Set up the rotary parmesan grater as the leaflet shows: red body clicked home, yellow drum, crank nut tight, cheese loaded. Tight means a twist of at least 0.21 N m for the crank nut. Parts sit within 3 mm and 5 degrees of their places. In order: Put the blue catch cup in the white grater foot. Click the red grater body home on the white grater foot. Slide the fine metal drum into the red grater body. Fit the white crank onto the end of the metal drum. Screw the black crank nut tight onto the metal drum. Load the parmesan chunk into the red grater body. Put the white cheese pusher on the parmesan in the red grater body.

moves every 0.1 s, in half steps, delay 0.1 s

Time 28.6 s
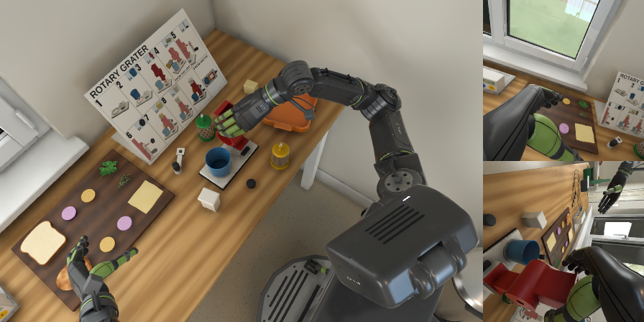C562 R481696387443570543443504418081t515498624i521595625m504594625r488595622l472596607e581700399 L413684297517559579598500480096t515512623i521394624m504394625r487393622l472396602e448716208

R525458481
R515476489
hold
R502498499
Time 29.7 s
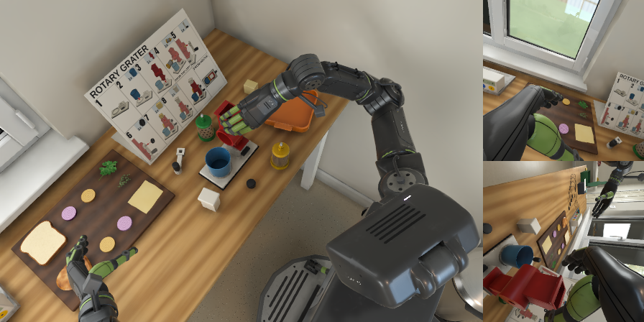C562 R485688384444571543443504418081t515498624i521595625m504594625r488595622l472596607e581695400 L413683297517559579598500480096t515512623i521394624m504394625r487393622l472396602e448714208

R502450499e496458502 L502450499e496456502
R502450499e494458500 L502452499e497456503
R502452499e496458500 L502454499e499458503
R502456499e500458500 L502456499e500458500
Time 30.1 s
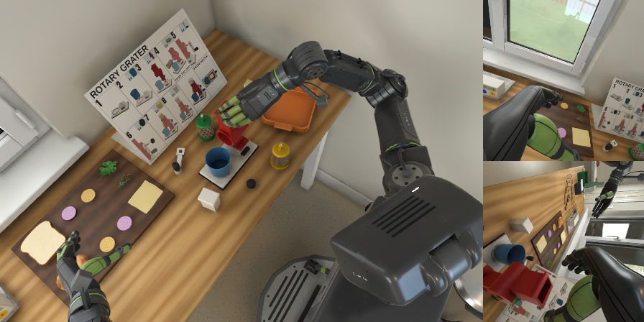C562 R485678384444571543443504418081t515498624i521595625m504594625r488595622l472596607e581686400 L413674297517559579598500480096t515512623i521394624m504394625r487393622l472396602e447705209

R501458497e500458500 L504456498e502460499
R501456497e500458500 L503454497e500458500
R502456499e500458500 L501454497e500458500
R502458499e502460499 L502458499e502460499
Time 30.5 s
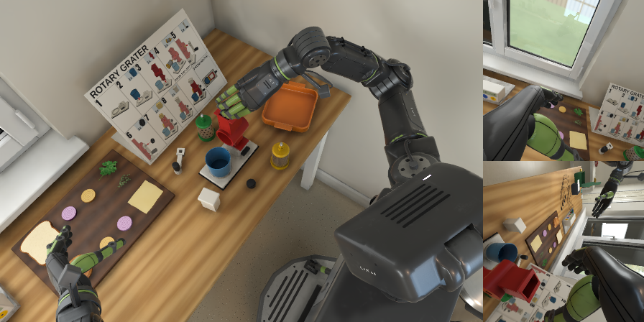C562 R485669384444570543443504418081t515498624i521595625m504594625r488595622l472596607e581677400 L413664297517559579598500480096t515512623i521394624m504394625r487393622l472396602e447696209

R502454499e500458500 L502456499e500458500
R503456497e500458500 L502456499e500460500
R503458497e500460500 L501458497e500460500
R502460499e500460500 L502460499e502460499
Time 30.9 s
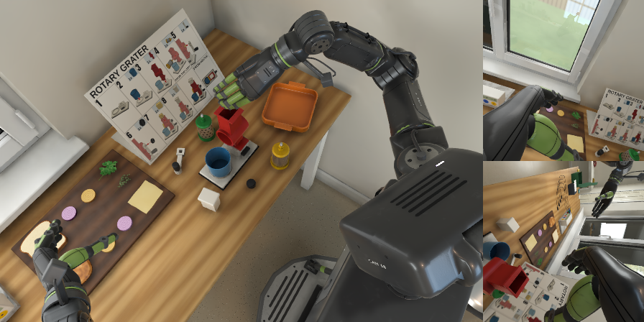C562 R485660384444571543443504418081t515498624i521595625m504594625r488595622l472596607e581667400 L413655297517559579598500480096t515512623i521394624m504394625r487393622l472396602e447687209

R502468499e506462498 L502468499e505466496
R502482499e506474500 L502480499e507478495
hold
hold
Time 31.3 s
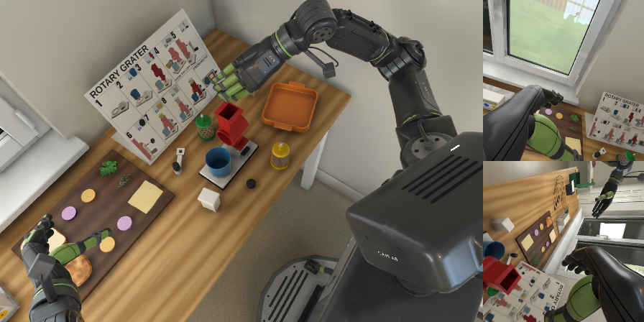C562 R485653384444570543443504418081t515498624i521595625m504594625r488595622l472596607e582660400 L413648297517559579598500480096t515512623i521394624m504394625r487393622l472396602e448679208

hold
hold
hold
B500503499
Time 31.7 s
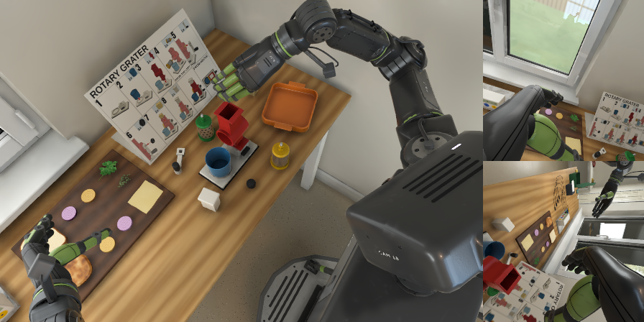C562 R485653384444570543443504418081t515498624i521595625m504594625r488595622l472596607e582660400 L413648297517559579598500480096t515512623i521394624m504394625r487393622l472396602e448679208

B500512496
R500496496 L500498496 B500521493
B500523493
B500514496
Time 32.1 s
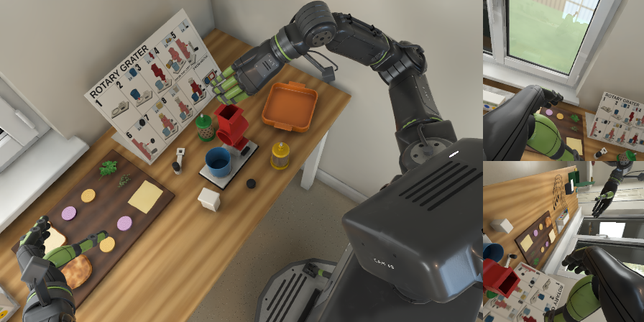C562 R484653381444571544441504419081t515498624i521595625m504594625r488595622l472596607e581660395 L411648295518559579598500478096t515512623i521394624m504394625r487393622l472396602e445679205

hold
hold
hold
hold
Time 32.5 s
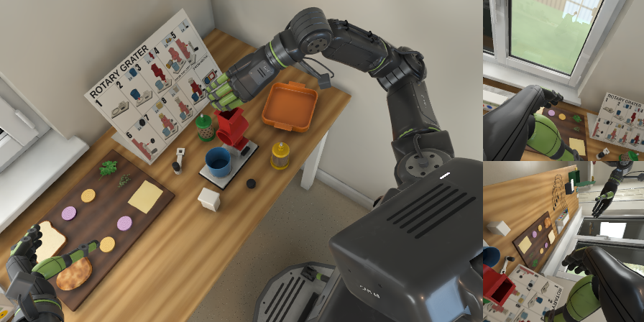C562 R482653379444571544441504419081t515498624i521595625m504594625r488595622l472596607e580660392 L409648293518559579597500478096t515512623i521394624m504394625r487393622l472396602e442679203

hold
hold
hold
hold
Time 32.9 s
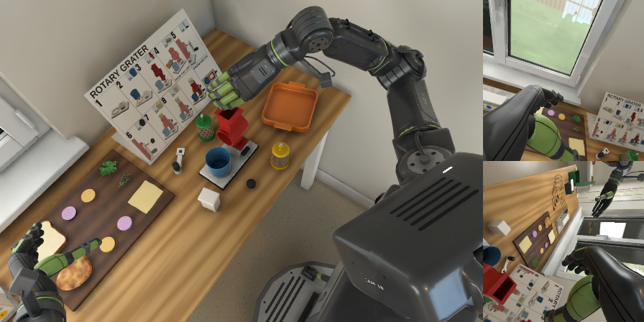C562 R482653379444570544441504419081t515498624i521595625m504594625r488595622l472596607e580660392 L409648293518559579598500478096t515512623i521394624m504394625r487393622l472396602e443679203

hold
R509498505497502497500
R512496508491504493500
R519500514483506490500 L501498497
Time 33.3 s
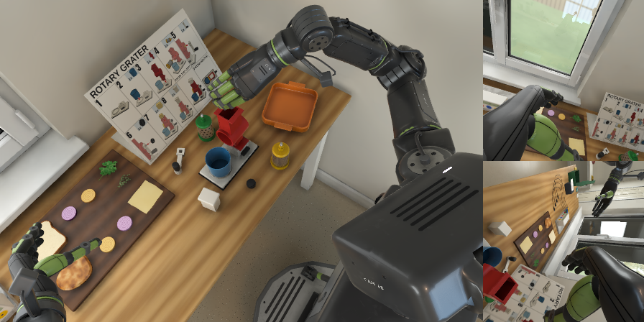C562 R483653379446572543440503420081t515498624i521595625m504594625r488595622l472596607e580659392 L409648293518559579598500478096t515512623i521394624m504394625r487393622l472396602e443679203

R526510520476508484500
R531522526472510479500
R534530529468512476500
R535538531466514475500
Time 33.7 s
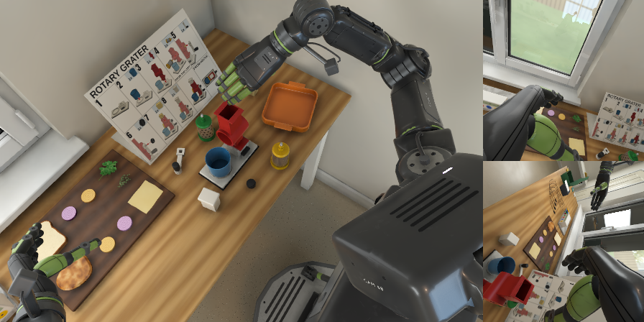C562 R489657384458585531435496424081t515498624i521595625m504594625r488595622l472596607e582659392 L409648293518559579598500478096t515512623i521394624m504394625r487393622l472396602e443679203

R533542532466514475500
R532548530465514473500
R532552530463514474500
R531556528463514474500
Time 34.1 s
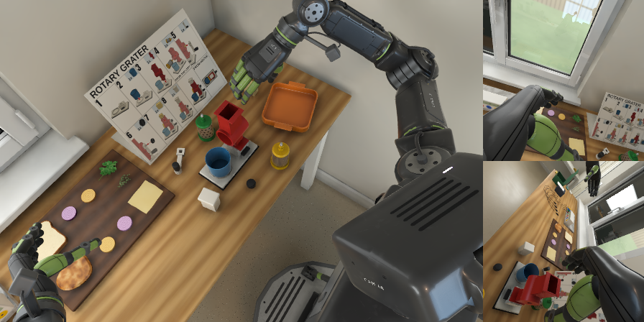C562 R497668390478597509427490433081t515498624i521595625m504594625r488595622l472596607e586659391 L409648293518559579598500478096t515512623i521394624m504394625r487393622l472396602e443679203

R529558527465512473500
R526562526466512475500
R525564524466514475500
R525566522465514473500
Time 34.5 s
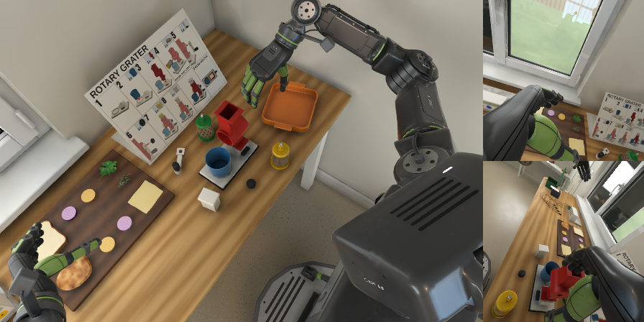C562 R504682395496598483418487444081t515498624i521595625m504594625r488595622l472596607e587662390 L409648293518559579598500478096t515512623i521394624m504394625r487393622l472396602e443679203

R524568520465514473500
R520572517466512475500
R517574515466512475500
R513578510466512475500
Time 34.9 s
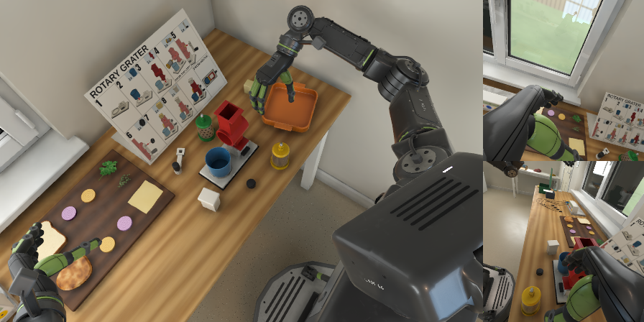C562 R509697399511589456411489456081t515498624i521595625m504594625r488595622l472596607e583668390 L409648293518559579598500478096t515512623i521394624m504394625r487393622l472396602e443679203

R509580505468514475500
R501582497470512476500
R494582490471510477500
R488570481478508483500
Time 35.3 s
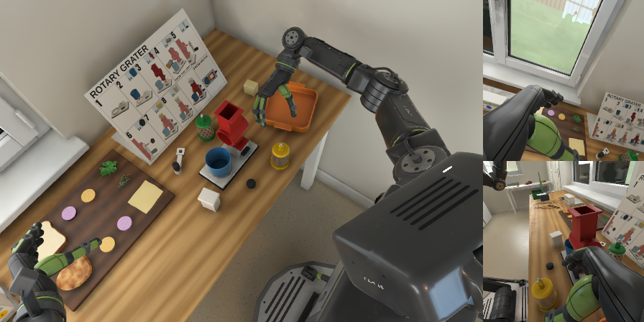C562 R510715399521572433406496466081t515498624i521595625m504594625r488595622l472596607e574675388 L409648293518559579598500478096t515512623i521394624m504394625r487393622l472396602e443679203

R484556478485506489500
R490530487493504494500
R498508494
hold
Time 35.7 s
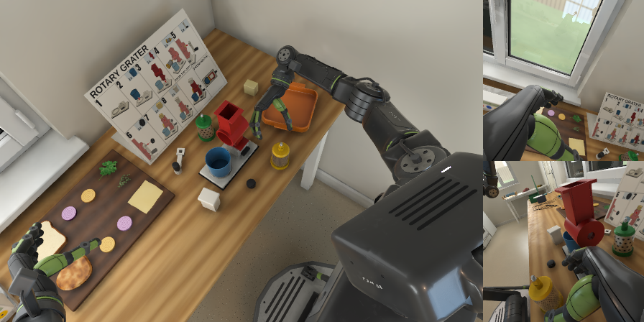C562 R508725395523562425404500470081t515498624i521595625m504594625r488595622l472596607e565681385 L409648293518559579598500478096t515512623i521394624m504394625r487393622l472396602e443679203

hold
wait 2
R499496498
hold
hold
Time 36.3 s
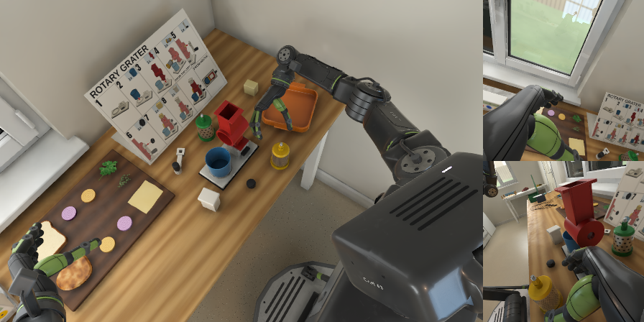C562 R508725395523563426404500470081t515498624i521595625m504594625r488595622l472596607e565681385 L409648293518559579598500478096t515512623i521394624m504394625r487393622l472396602e443679203

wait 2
Rt500498500i500503500m500502500r500493500l500499501
Rt500494500i501507500m501506501r500470492l502481504
R502496499t500491499i502509499m502510500r501451470l506453493
Rt500492499i502507499m502509500r502458453l507446466
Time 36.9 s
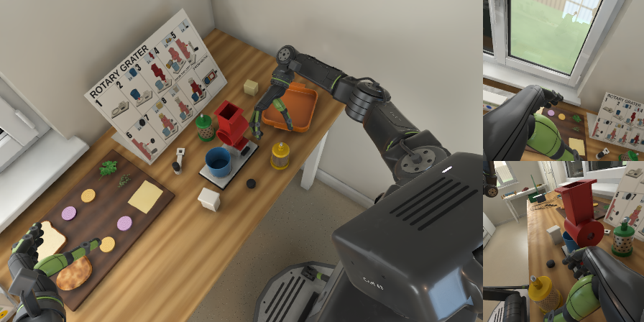C562 R508725395523563426404500470090t515494624i522601625m505599626r488573618l474583611e565681385 L409648293518559579598500478096t515512623i521394624m504394625r487393622l472396602e443679203

Rr502478455l503467449
R501498497r500494475l500493464
Rm500501500r501499491l499502484
hold
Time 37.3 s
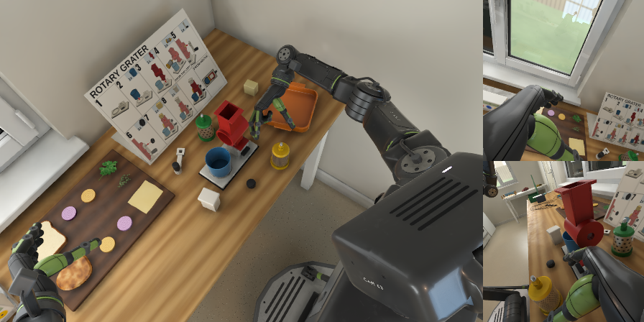C562 R508725396523563426404500470096t515488623i523606624m506606625r489540568l478539564e565680385 L409648293518559579598500478096t515512623i521394624m504394625r487393622l472396602e443679203

R505508487t500511501i500489501m500488500r501500498l501500497e511500500
R514526466i500488501m500488500r500500499
R520538450498498501500t500507501i500493501m500489500
R521540446t500505500i500497500
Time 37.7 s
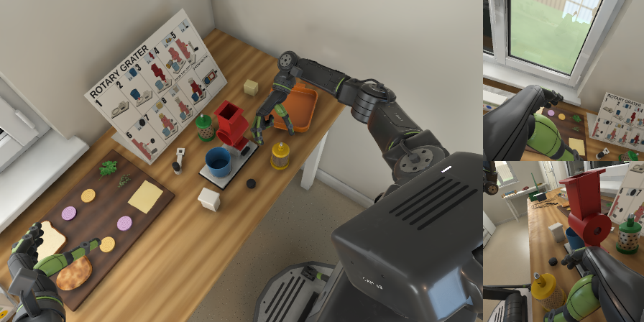C562 R509729391523563426405500470082t515498624i523595626m506595625r490540566l479539560e569681385 L409648293518559579598500478096t515512623i521394624m504394625r487393622l472396602e443679203

R516536454500500500500t500511501i500495501m500496500r500500499l500500499
R511526465t500503500i500498500m500499500r500501500
R507514480t500511500i500496500m500494499r500500499
Rt500496499i500501499m500501500r500500501
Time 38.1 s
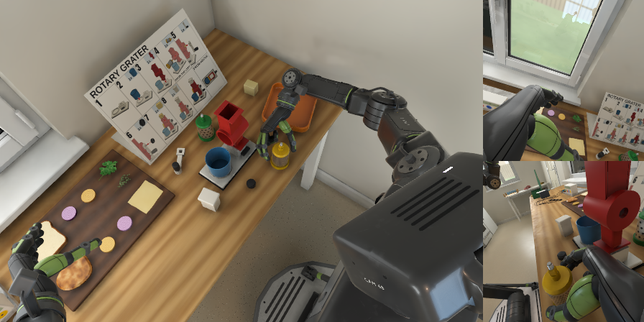C562 R512736382524562426405500469072t515504625i523592626m506591626r490540566l479539559e577686382 L409648293518559579598500478096t515512623i521394624m504394625r487393622l472396602e443679203

R501498497
Rl500500501
hold
Rt500506500i500495500m500495500
hold
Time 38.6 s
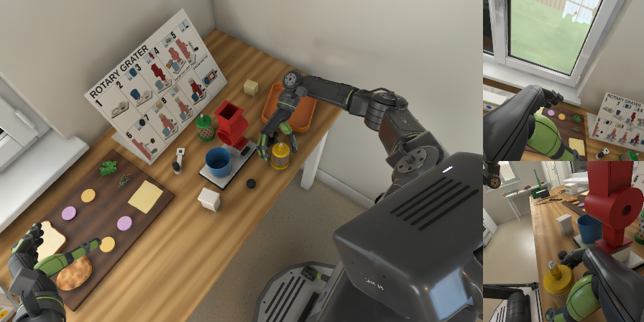C562 R512736382524562426405500470075t515501624i523592625m506592626r490540566l479539560e577686381 L409648293518559579598500478096t515512623i521394624m504394625r487393622l472396602e443679203

Rt500507500i500495500m500495500
Rt500506500i500495500m500495500
Rt500505500i500495500m500495500
Rt500505500i500495500m500495500
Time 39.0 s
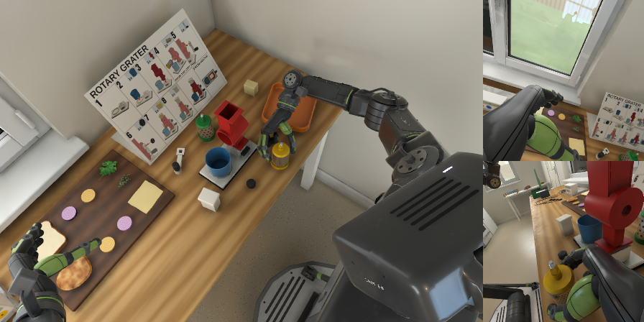C562 R512736382524562426405500470062t515509624i523586625m506586626r490540567l478539560e577686381 L409648293518559579598500478096t515512623i521394624m504394625r487393622l472396602e443679203

Rt500504500i500495500m500495500
Rt500504500i500495500m500495500
Rt500504500i500495500m500495500
Rt500499500i500495500m500499500
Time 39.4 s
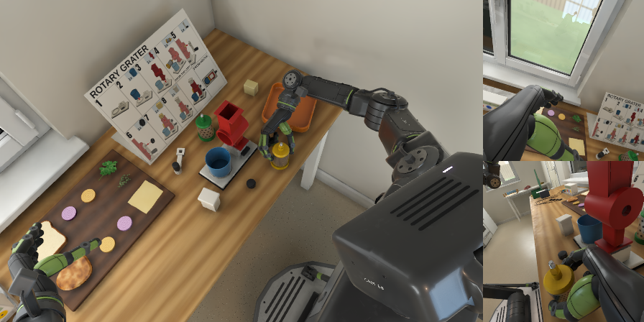C562 R512736382524562426405500470050t515514624i523579625m506580626r490540567l478539560e577686381 L409648293518559579598500478096t515512623i521394624m504394625r487393622l472396602e443679203

Ri500495500
Rt500505500i500498500m500497499r500500499l500500499
Rt501519498i500495499m500491498r500500497l501501498
Rt502529494i499490498m500487496l501500497
Rt502530493i499487497m500486496r500500497l501501497
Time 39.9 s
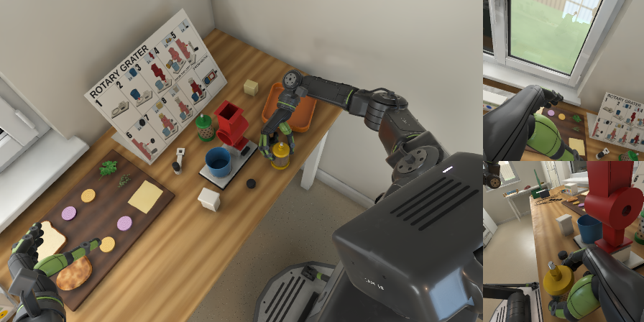C562 R512736382524562426405500470047t515515624i523576625m506578625r490540565l479539559e577686381 L409648293518559579598500478096t515512623i521394624m504394625r487393622l472396602e443679203

Rt502529493i499486497m500483496r500500497
Rr500500497l501500498
Rr500500497l500500498
Rr500500497l500500498
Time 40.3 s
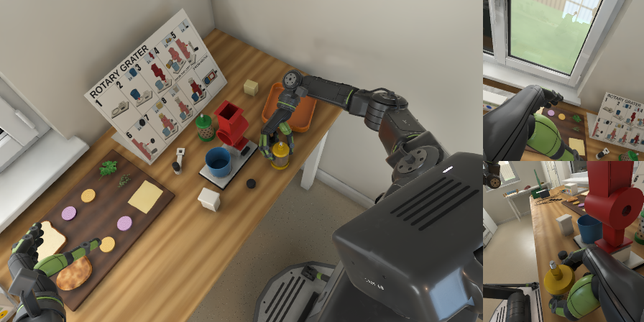C562 R512736382524562426405500470044t516517624i524575625m507577625r490540561l479540555e577686381 L409648293518559579598500478096t515512623i521394624m504394625r487393622l472396602e443679203

R505488496
R510468492501498502500r500501497l500501498
R515442485504496505500
R523416477507494506500
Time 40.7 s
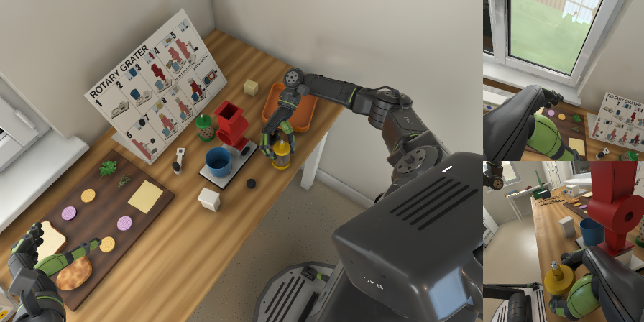C562 R513732381524563426405499469044t516517624i524575625m507577626r490541558l479540553e580685382 L409648293518559579598500478096t515512623i521394624m504394625r487393622l472396602e443679203

R524398470508488510500m499484495r499501499l500501498e557448517
R522388465510484513500
R517384458513480516500
R509388455517476519500r500501499
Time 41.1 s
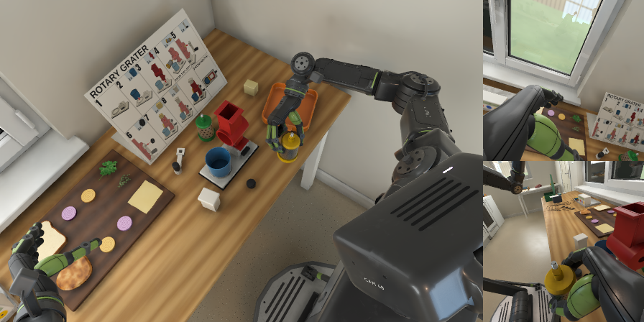C562 R518710375525571434409494459044t516517624i524575625m506577625r490542557l478542551e592675385 L409648293518559579598500478096t515512623i521394624m504394625r487393622l472396602e442679203

R501398452520474522500
R494414455521472524500
R489428457521472524500
R481438460521472524500
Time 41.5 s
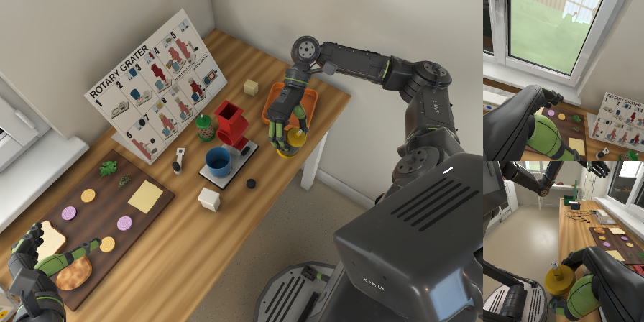C562 R518690366524585452421489440044t516517624i524575625m506577625r490542556l478542551e595667387 L409648293518559579598500478096t515512623i521394624m504394625r487393622l472396602e442679203

R477450460520472522500
R471458462520472522500
R465468467520474522500
R457476470520476522500
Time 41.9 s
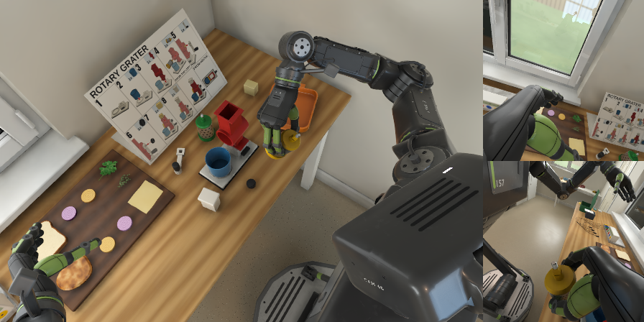C562 R512681358517594471437488423044t516517624i524575625m506577625r490542556l478542551e586668389 L409648293518559579598500478096t515512623i521394624m504394625r487393622l472396602e442679203

R451490477516480517500
R442502485510484513500
R438512498506490508500e438508496
R447518509
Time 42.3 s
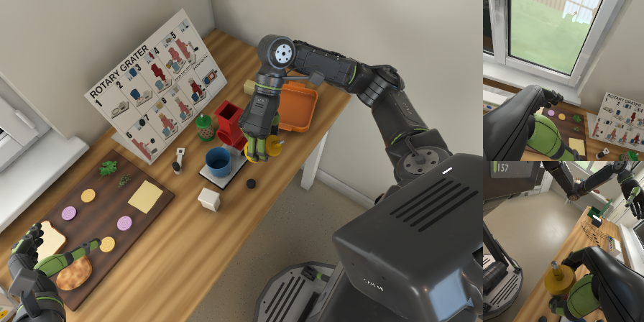C562 R499680355509598483450490414044t516517624i524575625m506577625r490542556l478542551e571671389 L409648293518559579598500478096t515512623i521394624m504394625r487393622l472396602e442679203

R465516510
R487508505501500502500
hold
hold
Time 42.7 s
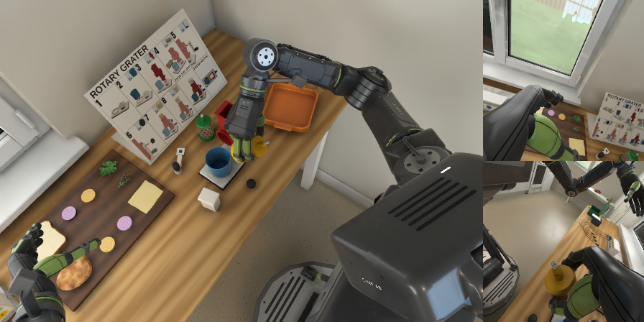C562 R493683357508598484451490413044t516517624i524575625m506577625r490542556l478542551e564672389 L409648293518559579598500478096t515512623i521394624m504394625r487393622l472396602e443679203

hold
hold
B500499500
B502493495
B504483489
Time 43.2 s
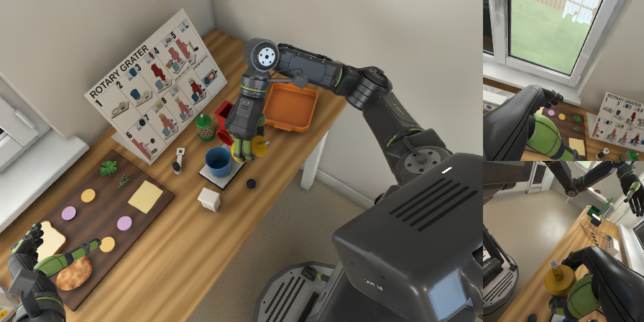C562 R493683357508598484451490413044t516517624i524575625m506577625r490542556l478542551e564672389 L409649293518559579598500478096t515512623i521394624m504394625r487393622l472396602e443679203

B505479486
R506500510 B503485490
hold
hold
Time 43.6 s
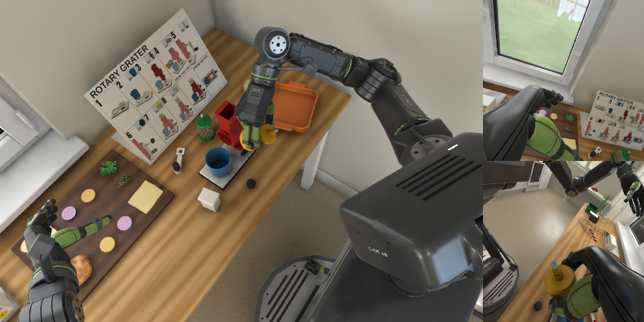C562 R499683367507598483448489415044t516517624i524575625m506577625r490542556l478542551e571672395 L413648306521559578597500474096t515512623i521394624m504394625r487393622l472396602e443679214

hold
R496496491502500499500
R502500506
hold
